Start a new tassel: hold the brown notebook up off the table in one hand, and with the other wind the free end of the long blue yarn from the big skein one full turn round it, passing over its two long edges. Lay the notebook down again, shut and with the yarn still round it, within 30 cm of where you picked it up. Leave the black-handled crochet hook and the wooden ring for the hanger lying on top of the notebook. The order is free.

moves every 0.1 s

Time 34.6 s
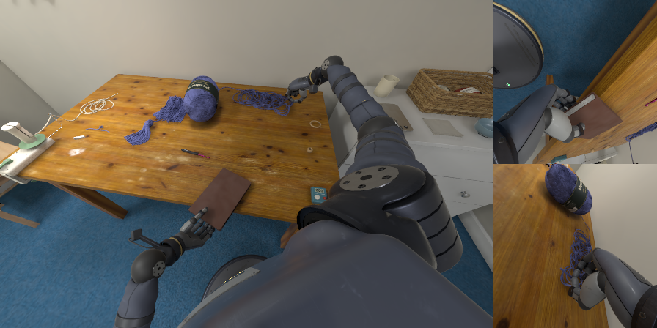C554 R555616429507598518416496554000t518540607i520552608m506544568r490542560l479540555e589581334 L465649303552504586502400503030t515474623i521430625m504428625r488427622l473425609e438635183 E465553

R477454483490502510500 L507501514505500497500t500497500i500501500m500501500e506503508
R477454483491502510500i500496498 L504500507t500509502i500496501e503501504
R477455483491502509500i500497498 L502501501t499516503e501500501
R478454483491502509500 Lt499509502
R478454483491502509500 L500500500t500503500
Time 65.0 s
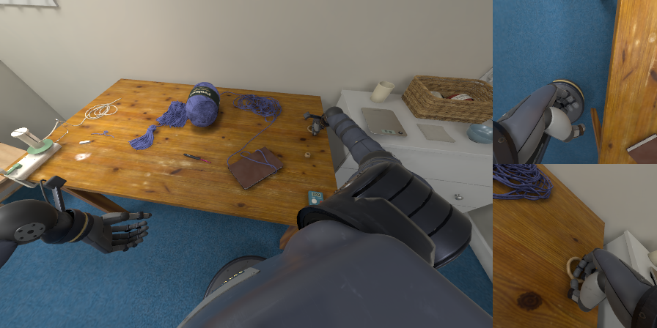C554 R591661422500600500515500599000t517536607i519555608m506543574r490540566l479539559e594599319 L427624287570557543549418529034t515478625i521429626m504428626r488428622l473426609e373573202 E465553

Rt501504497i501496497m500500497r500500497l501500497
Rt501505497
Rt501505498i501496499m500500497r500500497
Rm500500497r500500497l501500498
Rm500500497l500500498
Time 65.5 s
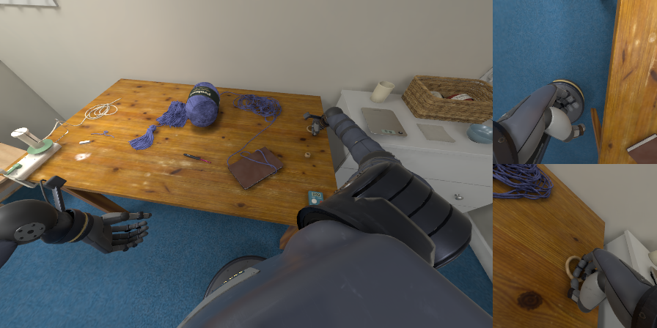C554 R591661422500600500515500599000t518537605i520554607m506544570r490540562l479539556e594599319 L427624287570558543549418529034t515478625i521429626m504428626r488428622l473426609e373573202 E465553

R500503499t501505498i500496499m500500497r500500497l500500498
Rm500500497r500500497l500500498
hold
Rm500500497r500501497l500501498
hold
hold
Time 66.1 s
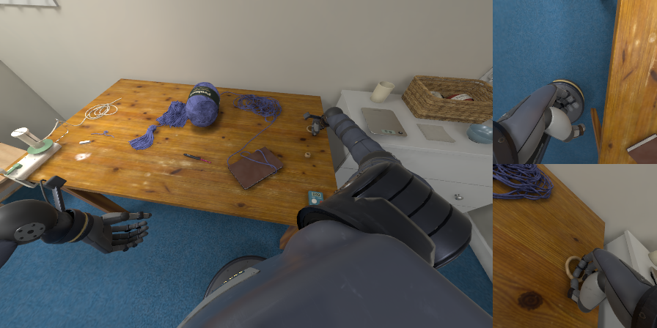C554 R591661422500600500515500599000t518537606i519554607m506544565r490540558l478540552e594599319 L427624287570557543549418529034t515478625i521429626m504428626r488428622l473426609e373573202 E465553

R500493500m500501498r500501499l500501499
R500483499
R499469499t501506498i501495498r500501499l500501499
R496461496
R485465487500499501500
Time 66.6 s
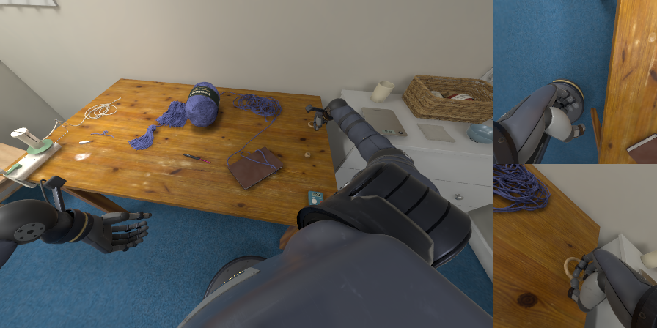C554 R590649421501600500515500599000t518537606i519554608m506545563r490542556l478541551e599594318 L427624287570558543549418530034t515478625i521429626m504428626r488428622l473426609e373573202 E465553

R474476477t501506497i501494497r499502499
R468488471499499500500
R466496469499498500500
R465500468
R465499468500498500500
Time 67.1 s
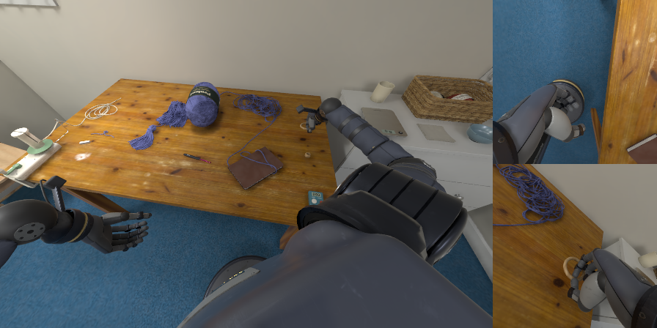C554 R574643406500600500513500599000t518537606i520553608m506545563r490543556l478542551e606595309 L427624287570558543549418530034t515478625i521429626m504428626r488428622l473426609e373573202 E465553

R464499469
R464500469
R465500469499498501500
R465500469e499506494
R465500469499498500500
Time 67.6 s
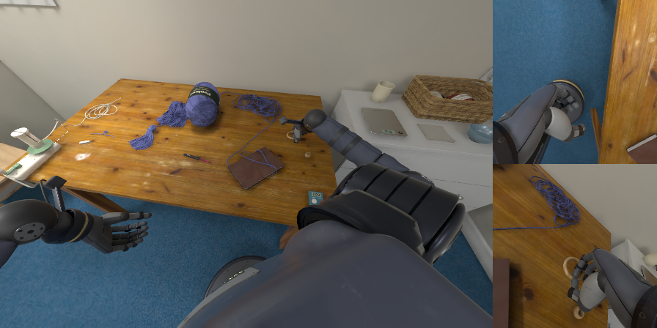C554 R554642388500600500510500600000t518537606i520553608m506545563r490543556l478542551e606600303 L427624287570558543549418530034t515478625i521429626m504428626r488428622l473426609e373573202 E465553

R465500468
R464499468500498500500
R464499469
R465499469499498500500
R465499469
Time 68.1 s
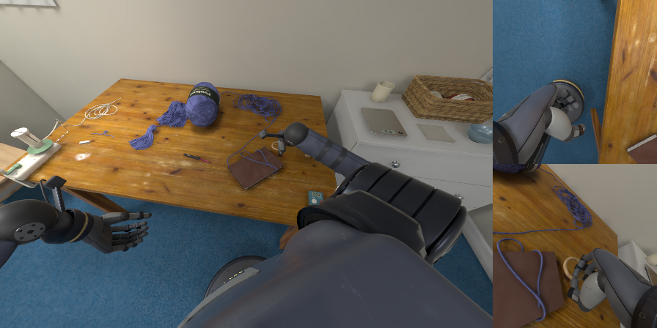C554 R535642371500600500507500600000t518537606i520553608m506545563r490543556l478542551e601606302 L427624287570558543549418530034t515478625i521429626m504428626r488428622l473426609e373573202 E465553

R465500469500498500500
R465499469e482515504
R465499468499499501500e478516505
R464500469499498501500
R464500469
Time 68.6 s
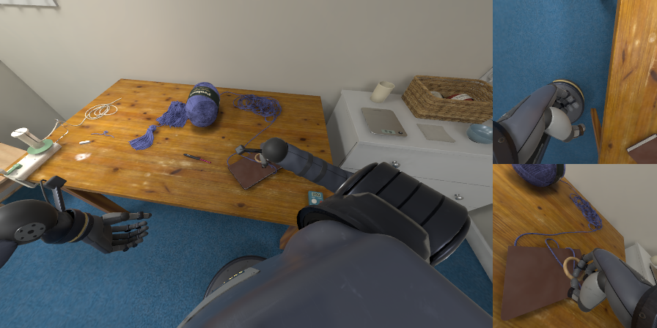C554 R516642353500600500504500600000t518537606i520553608m506545563r490543556l478542551e589616304 L427624287570558543549418530034t515478625i521429626m504428626r488428622l473426609e373573202 E465553

R466501469500498500500
R470509473
R476519479
R487524488499499500500
R496525495e503502493
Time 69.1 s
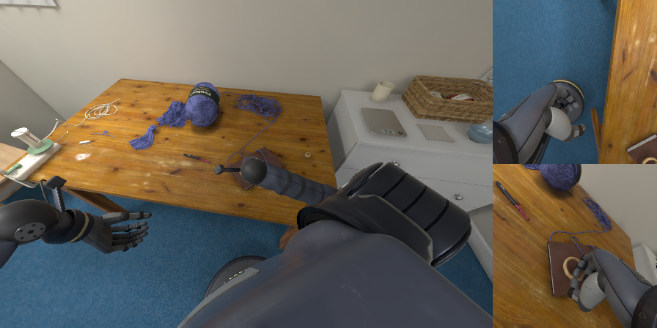C554 R502648340500600499502501600000t518537606i520553608m506545563r490543556l478542551e578625301 L427624287570558543549418530034t515478625i521429626m504428626r488428622l473426609e373573202 E465553

R500521499
R501515500
R500507500
R500502500
hold
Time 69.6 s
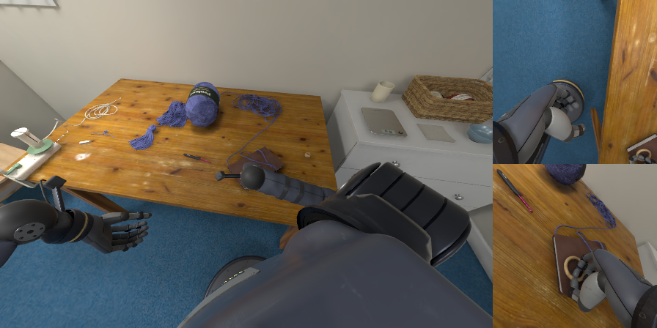C554 R502655340500600499501501600000t518537606i520553608m506545563r490543556l478542551e579625299 L427624287570558543549418529034t515478625i521429626m504428626r488428622l473426609e373573202 E465553

hold
hold
Rt501505498
R500500500500501500500t501502499i500498499
Rt500499500i500501500
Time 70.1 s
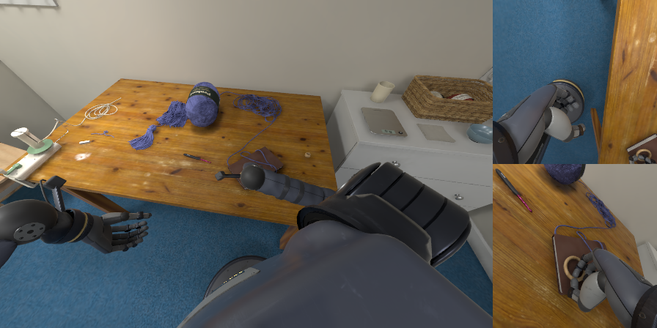C554 R502655340500600499502501600000t518537606i520553608m506545563r490543556l478542551e579625299 L427624287570558543549418530034t515478625i521429626m504428626r488428622l473426609e373573202 E465553

R500498500500500500500t500498500i500502500
R500489500t500497500i500503500
R499477501t500496500i500504500
R494465503t500490500i499512500m500499504r500499502l500499501
R487461507500502500500t499492500i498511500m500498507r500498506l501498505
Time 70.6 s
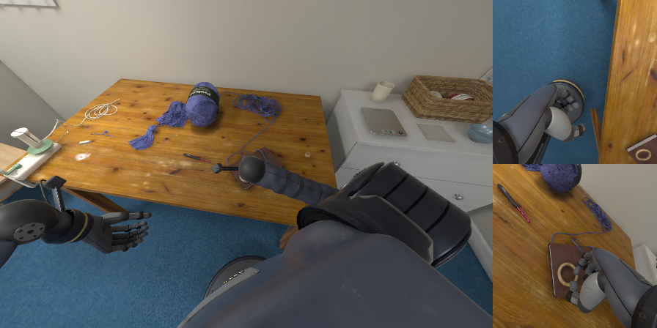C554 R500644341500600499502501600009t518529606i519562608m506544565r490542557l478541552e576625302 L427624287570558543549418529034t515478625i521429626m504428626r488428622l473426609e373573202 E465553

R474472515500504500500m500498508r500498504l500499504e457504525
R461486522500505500500m500500506r500499507l500499503e448503524
R454496525500506499500m500501504r500499505l501498503e445501520
R453500525500507500500m500501503r500499505
R454501525500507500500r500500502l501499503
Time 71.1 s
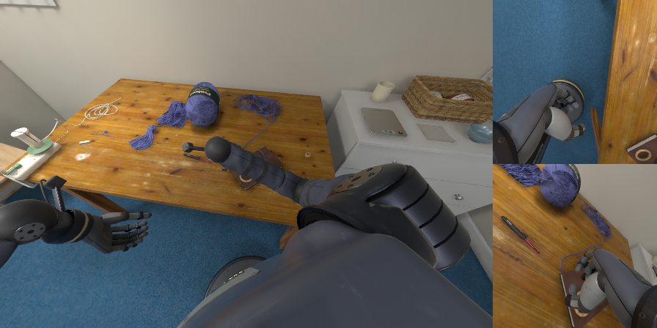C554 R478638353500600499514501599014t517526606i518567608m506543574r490540565l479538557e548626313 L427624287570558543549418530034t515478625i521429626m504428626r488428622l473426609e373573202 E465553

R454501525501507500500r500500501
R454501526501507501500 L500500500
R454501526501506501500l500501501
R454501526501506500500e454480510
R455502525501507500500e454476509
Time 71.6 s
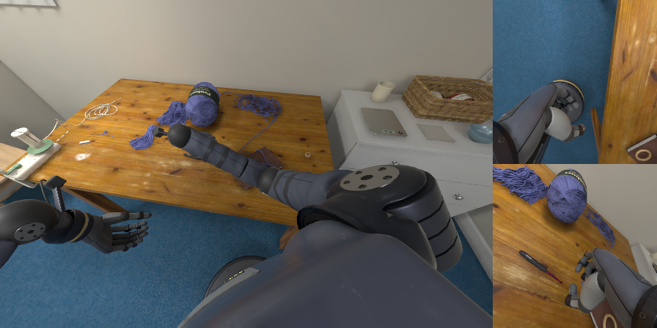C554 R452639366501600499526500597014t517526606i518567608m506544574r490540566l478539559e521619318 L427624287570558543549418530034t515478625i521429626m504428626r488428622l473426609e373573202 E465553

R456504525501507501500
R459508523500506501500
R471518516500504501500
R484526509501502501500e486490499
R494527504501501501500e498496502
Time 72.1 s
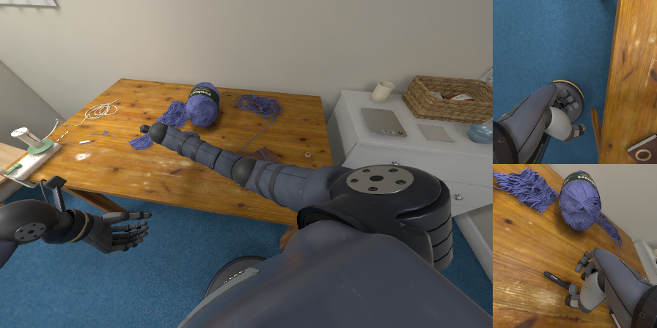C554 R436647375501600500533500594014t517526606i518567608m506544574r490540566l478539559e502607319 L427624287570557543549418529034t515478625i521429626m504428626r488428622l473426609e373573202 E465553

R499522502e502501501
R501513501
R501505500
hold
hold
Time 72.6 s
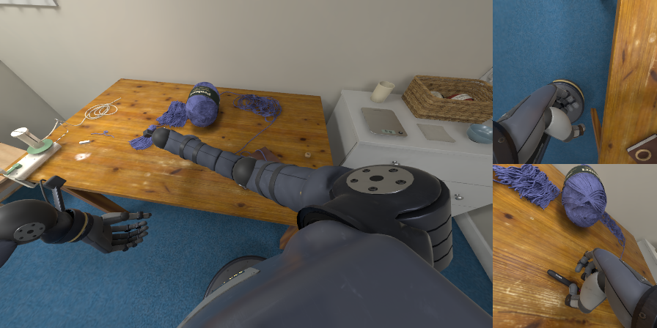C554 R436652375500600500534500594014t517526606i518567608m506544574r490540566l478539559e502607319 L427624287570558543549418529034t515478625i521429626m504428626r488428622l473426609e373573202 E465553

R494500501500499500500e496493503
R487500503500498500500e491486505
R486499504500498500500e489485505
R489500503500498500500e492489503
hold
